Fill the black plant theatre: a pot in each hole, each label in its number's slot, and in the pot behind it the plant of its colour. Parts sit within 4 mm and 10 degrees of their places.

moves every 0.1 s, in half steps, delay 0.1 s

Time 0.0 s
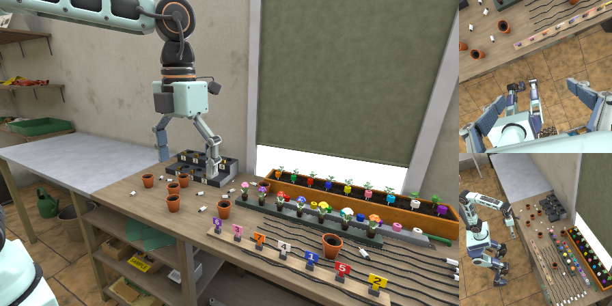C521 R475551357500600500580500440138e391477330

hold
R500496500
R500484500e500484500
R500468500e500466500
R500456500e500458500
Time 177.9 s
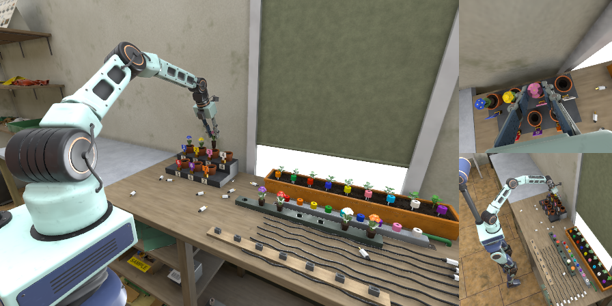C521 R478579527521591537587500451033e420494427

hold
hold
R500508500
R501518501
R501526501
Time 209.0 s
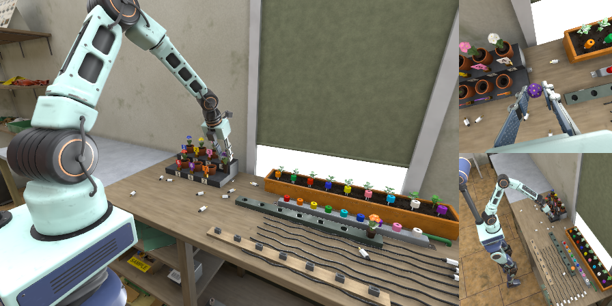C521 R490586474521590537587500451033e427467400

R424486580
R426486578
R427488577
R424490577
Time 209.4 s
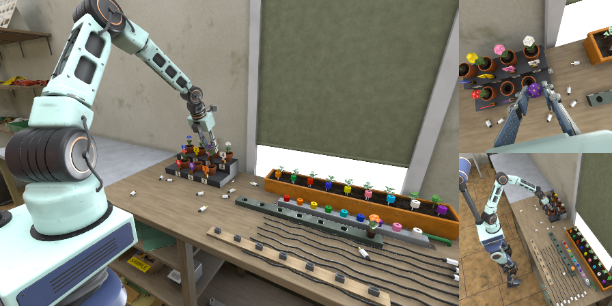C521 R474583492521590537587500451033e414471408

R424494577
R433508571
R441522563
R464532540
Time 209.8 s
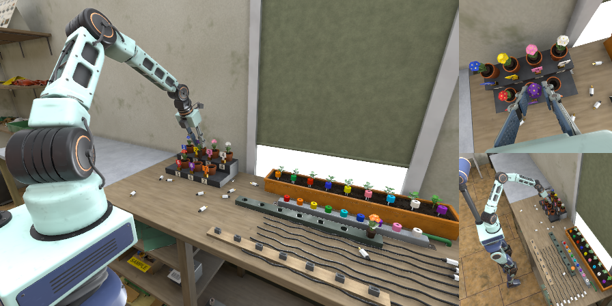C521 R460584506521590537587499451033e406476413

R485534519501500501500
R496524504
R500512500
hold
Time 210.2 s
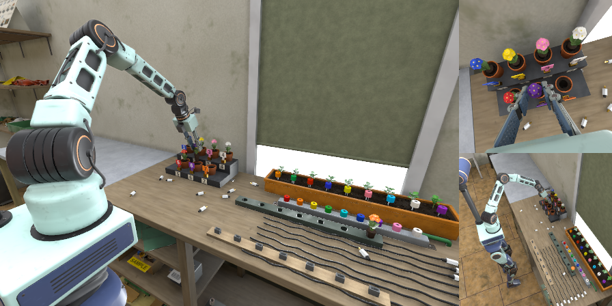C521 R456590510521590537587500451033e404482418

R501502499
hold
hold
R501508501e493510507
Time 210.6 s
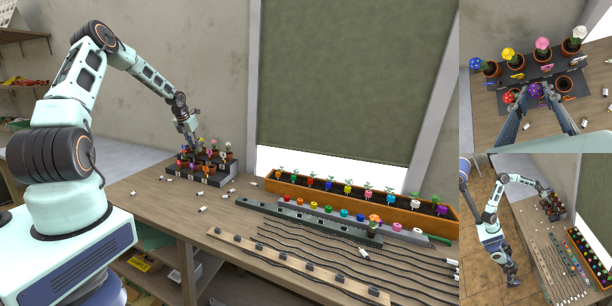C521 R457591510521590537587500451033e405482418

R500518503e494514511
R500526503e503514511
R501528501e506514511
R501532499e506514511
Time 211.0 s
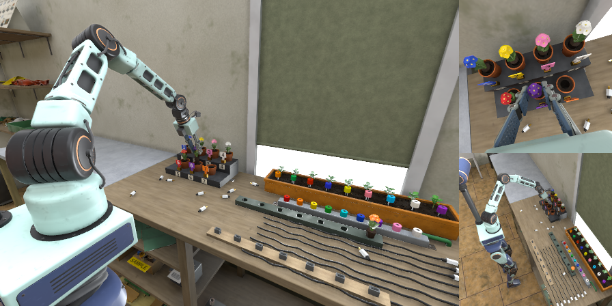C521 R457596511521590537587500451033e404485420

R499530499e504514513
R500526500e504512510
R500522500e506510508
R500514500e503506506
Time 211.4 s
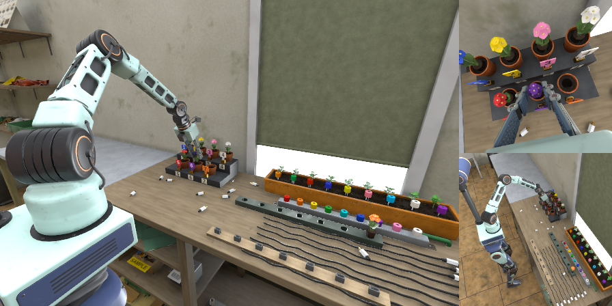C521 R457602511521590537587500451033e405487422

R499506499e500504503
R499504499e501502501
Re501502501
hold
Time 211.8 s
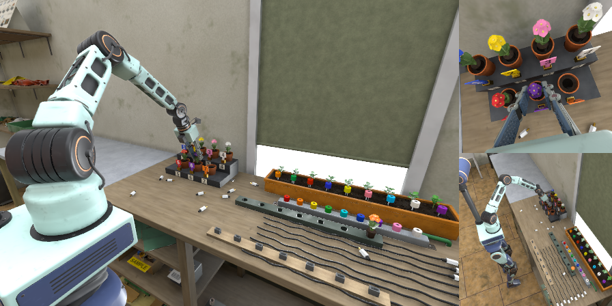C521 R457602511521590538587500451033e405488422

hold
R500500500500500500500
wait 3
R500500500500500500519
hold
hold
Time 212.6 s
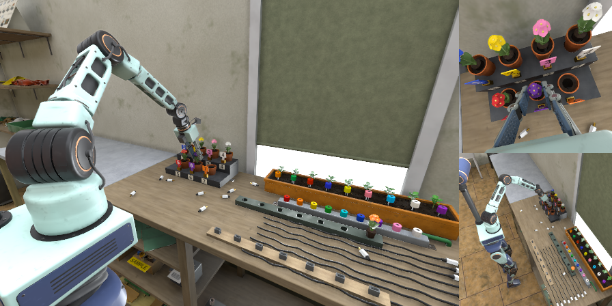C521 R457602510521590538587500451040e405487422

R501500501
hold
hold
R500496500
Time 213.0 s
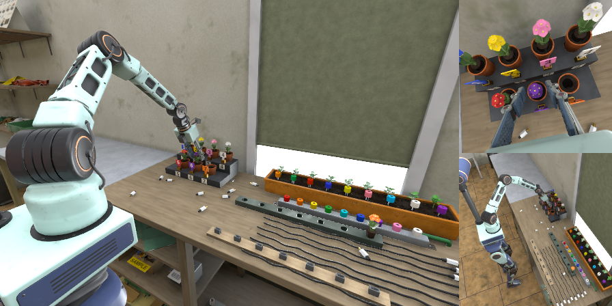C521 R457602511521590538587500451052e405487422

R499486499497500500500
R499468499
R503442497
R514422489500502500500
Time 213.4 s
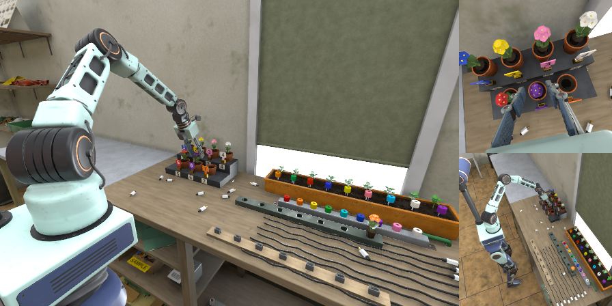C521 R457597510521591537587500451052e405486421

R530414476500504500500
R546422461501504499500
R563438450501506499500
R574456441501508499500
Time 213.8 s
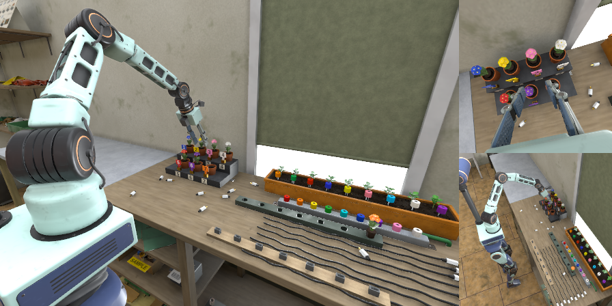C521 R465579504523590537586500448052e406477413

R582474437501508499500
R583486436501508499500e530478476
R584496434501510499500
R583502433501510499500
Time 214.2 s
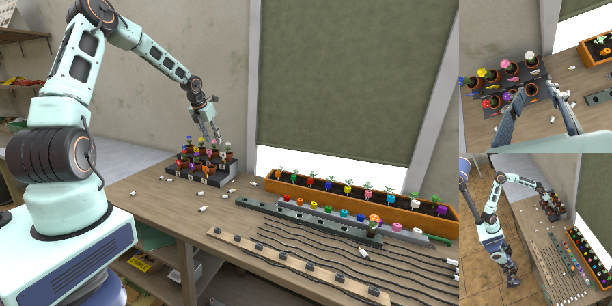C521 R485574488526589537582500442052e414469405

R583508433500510497500
R584510434500508497500
R584512434501508499500
R587512431503510497500
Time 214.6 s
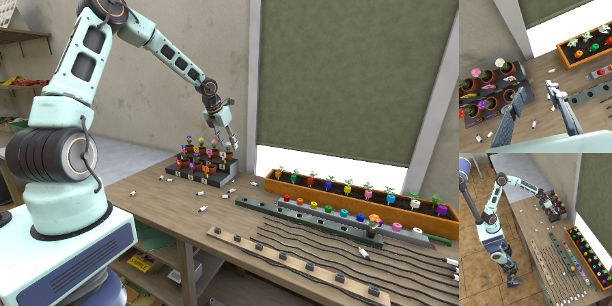C521 R503576473530588536578499437052e425466400

R583514433503510497500
R583512433501510499500
R584512434501508499500
R584512434501508499500e548506485
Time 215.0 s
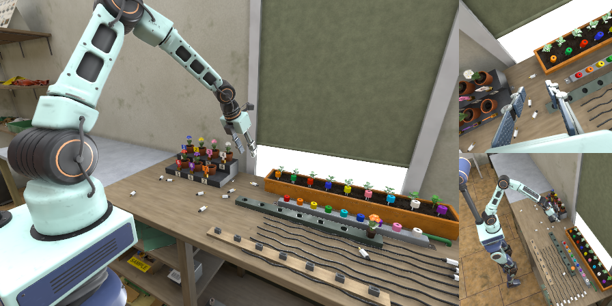C521 R522579458533587535573500432052e437466396

R583512433501508496500
R583514433501510496500
R586512433501510499500
R586512433501508499500
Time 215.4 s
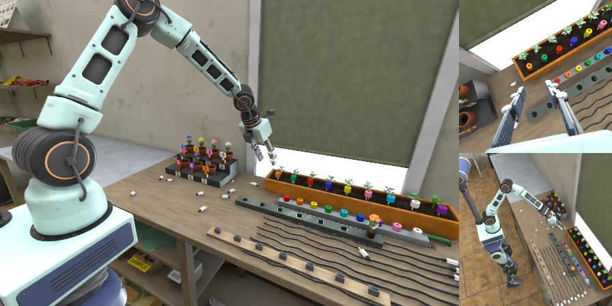C521 R540582443537587534568499427052e449469392

R583512433503508497500
R584512431503510497500
R586512433503510497500
R584512434503508497500e551528483
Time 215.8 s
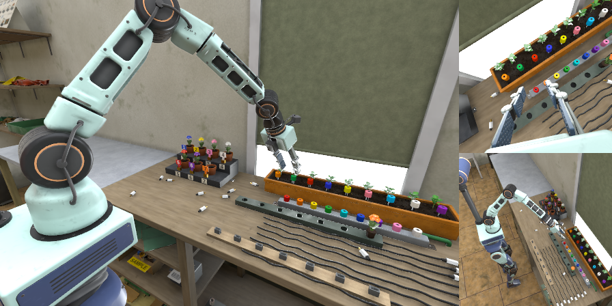C521 R559585428541585532563500422052e461473387

R584512431503508497500e549530484
R581512434501510499500e551532480
R584512434500510497500e551536477
R586512433501510496500e552540476
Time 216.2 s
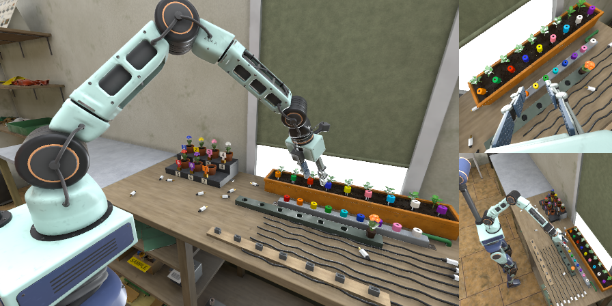C521 R577587413544585530558500418052e473481383

R583512433503508497500e552542476
R584512431503508497500
R586514433501508496500
R581516434501508496500
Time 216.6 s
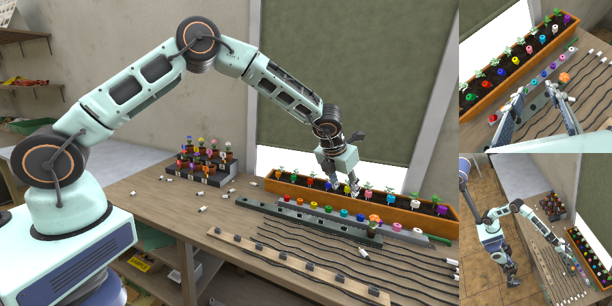C521 R596591398547584529553500415052e484492377

R574520439
R565526449
R541532470501502499500
R518528487
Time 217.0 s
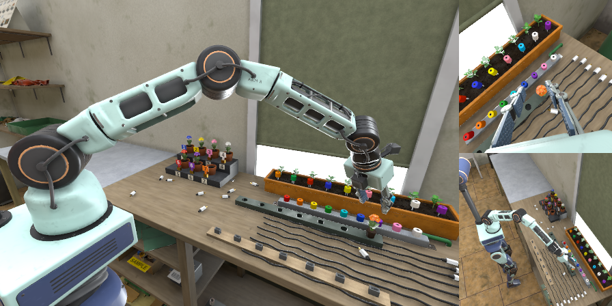C521 R609595387547583528551500414052e492503371

R506516497
R501506499
hold
R499500501
